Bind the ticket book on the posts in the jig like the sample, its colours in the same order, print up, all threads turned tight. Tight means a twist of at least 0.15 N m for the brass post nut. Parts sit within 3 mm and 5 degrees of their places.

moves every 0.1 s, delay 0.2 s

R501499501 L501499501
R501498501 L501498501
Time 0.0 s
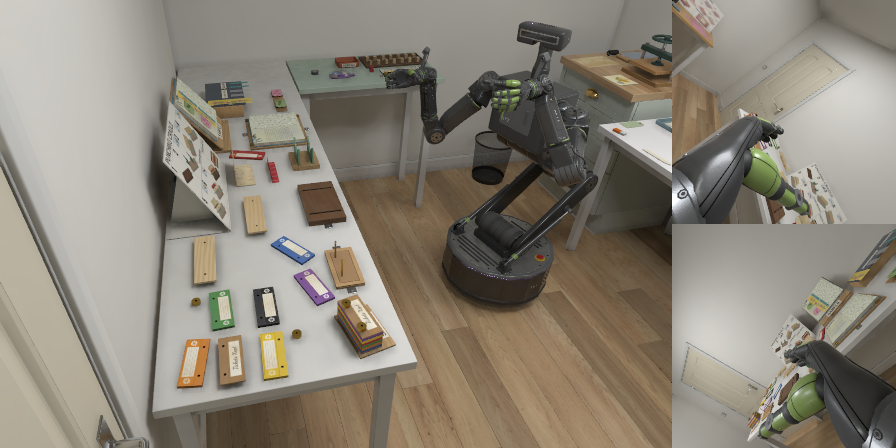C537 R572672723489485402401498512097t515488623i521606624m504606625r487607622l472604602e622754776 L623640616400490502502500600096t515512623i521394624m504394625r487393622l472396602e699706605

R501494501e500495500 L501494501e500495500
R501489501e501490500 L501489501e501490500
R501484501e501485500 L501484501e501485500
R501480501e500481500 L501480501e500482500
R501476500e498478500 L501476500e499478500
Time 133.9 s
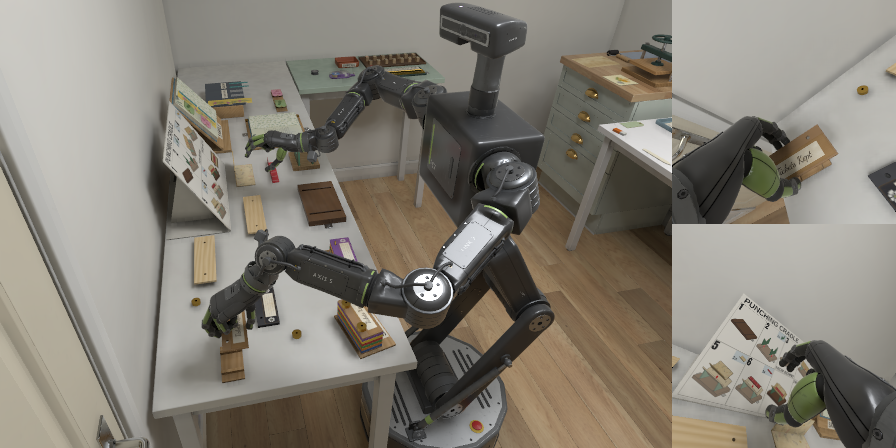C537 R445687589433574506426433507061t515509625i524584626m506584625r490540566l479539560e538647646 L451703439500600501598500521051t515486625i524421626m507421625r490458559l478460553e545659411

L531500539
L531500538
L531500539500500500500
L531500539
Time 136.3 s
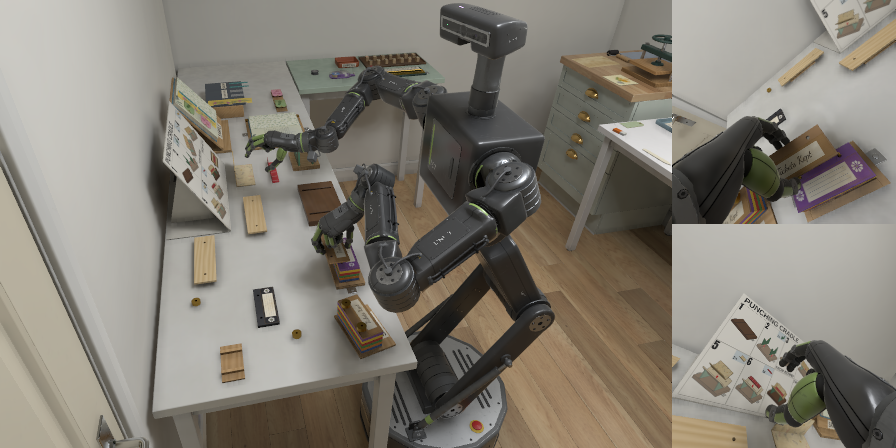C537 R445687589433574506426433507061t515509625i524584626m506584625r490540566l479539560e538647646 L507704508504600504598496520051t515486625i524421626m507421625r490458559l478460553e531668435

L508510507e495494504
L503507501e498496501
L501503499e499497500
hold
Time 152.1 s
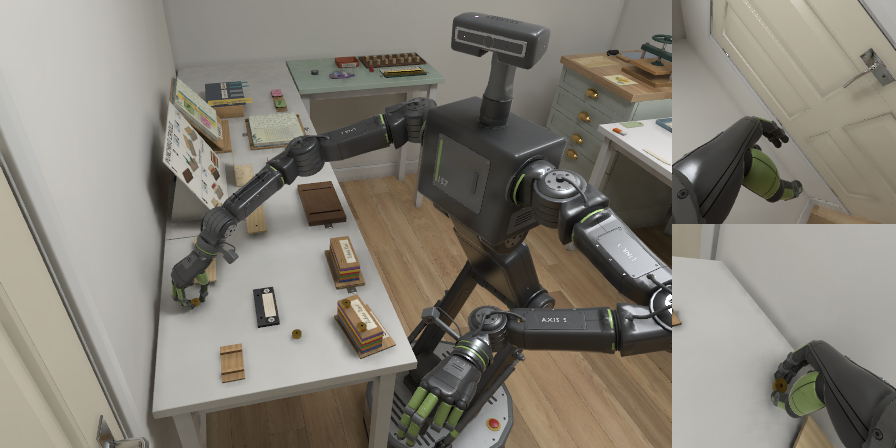C537 R413727479501600500415500448016t515529625i524559625m506560625r490540560l479540554e484659546 L534687364457575449549567556060t515491625i524416626m507416625r491459566l479461560e639645386

R501485501
R501477501
R501470502r499501499l500500499
R502464502500499500500
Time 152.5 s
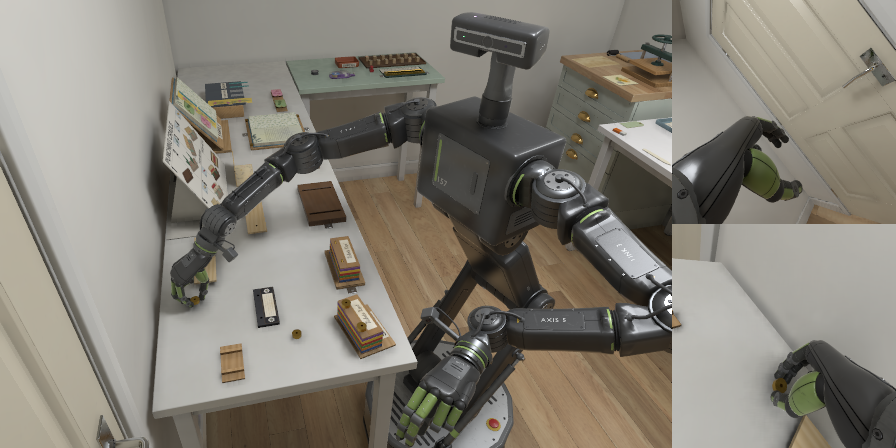C537 R413724479501600500415501447016t516529625i524559625m506560625r490541559l478541553e483657547 L534687364457575449549567556060t515491625i524416626m507416625r491459566l479461560e639645386

R507460501500494500500
R512460501500488500500
R517471501500481500500
R522485501500476499500
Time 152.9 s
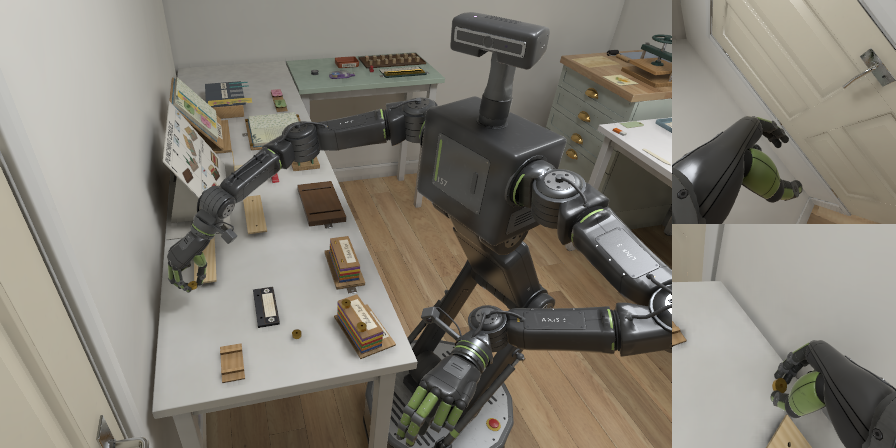C537 R414710479500600500417500444016t516529625i524559625m506560625r490542558l478541552e482650552 L534687364457575449549567556060t515491625i524416626m507416625r491459566l479461560e639645386

R524496501500473499500e500501511
R524499501500473500500
R524499501500473500500
R524500501500473499500
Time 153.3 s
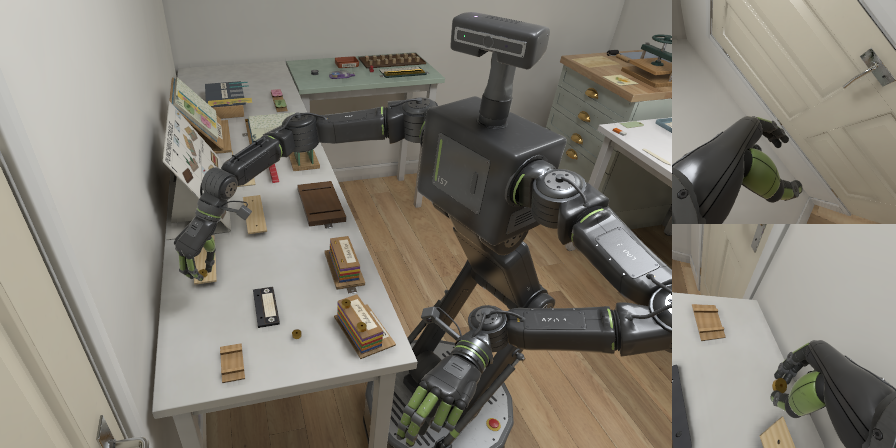C537 R423702479501600501440501420016t516529625i524559625m506560625r490542558l478541552e481648559 L534687364457575449549567556060t515491625i524416626m507416625r491459566l479461560e639645386

R524500500500473499500
R524500501500473500500
R524500501499473500500
R524500501500473500500
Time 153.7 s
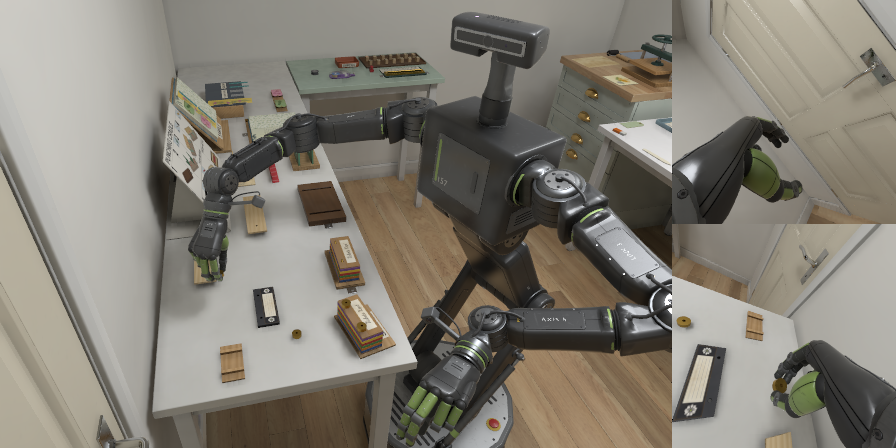C537 R433702478501600501476501403016t516529625i524559625m506560625r490542558l478541552e482651562 L534687364457575449549567556060t515491625i524416626m507416625r491459566l479461560e639644386

R524500500500473500500
R524500500500473499500e501502489
R524500501500473499500e500499488
R524499501500473500500
